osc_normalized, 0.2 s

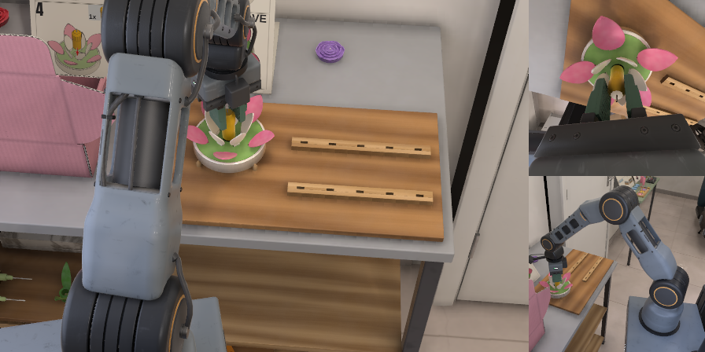R 506 -165 92, -1 -1 -100, 36 -93 0, 23. Camera -421 -69 1069, 63 -10 -77, -17 -99 0

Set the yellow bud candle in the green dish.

[-0.002, 0.003, -0.017, 0.000, 0.000, 0.000, 0.64]
